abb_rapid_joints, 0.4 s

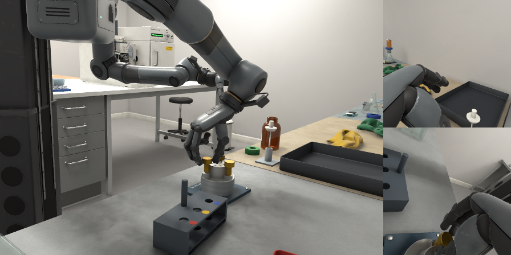R joints 54 52 -79 100 95 -94 -135, 414 -207 95, 0 1 -100, -98 -22 0, 26, tips 17 26 123, 25 68 125, 6 69 125, -13 41 66. L joints -12 34 -24 117 -2 -21 75, 542 152 215, 43 -64 -64, -90 -29 -32, 96, tips 17 13 122, 29 -106 123, 6 -107 125, -18 -107 121. Torso joints 772. Base. Camera 341 -972 337, 4 98 -21, 100 -3 4
T_ROB_R: MoveAbsJ [54.1,52.3,-79.4,100.0,94.9,-94.4,-135.2], vmax, fine, tool0;
T_ROB_R: g_MoveTo 26.5;
T_ROB_R: Set_thumb [17.2,25.5,123.2];
T_ROB_R: Set_index [25.5,68.2,124.6];
T_ROB_R: Set_middle [5.6,68.8,124.6];
T_ROB_R: Set_ring [-13.1,40.6,66.2];
T_ROB_L: MoveAbsJ [-11.5,33.7,-24.5,117.1,-1.5,-21.3,75.4], vmax, fine, tool0;
T_ROB_L: g_MoveTo 96.0;
T_ROB_L: Set_thumb [16.8,12.6,122.0];
T_ROB_L: Set_index [29.1,-106.0,123.5];
T_ROB_L: Set_middle [5.6,-106.9,124.6];
T_ROB_L: Set_ring [-18.0,-107.0,121.0];
Set_torso [772.4];
Set_base [0.0,0.0,0.0];

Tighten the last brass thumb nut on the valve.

T_ROB_R: MoveAbsJ [58.8,49.3,-89.3,107.0,79.0,-100.1,-157.1], vmax, fine, tool0;
T_ROB_R: g_MoveTo 26.1;
T_ROB_R: Set_thumb [17.2,26.0,123.1];
T_ROB_R: Set_index [25.3,68.1,124.6];
T_ROB_R: Set_middle [5.6,68.0,124.5];
T_ROB_R: Set_ring [-13.2,40.6,66.3];
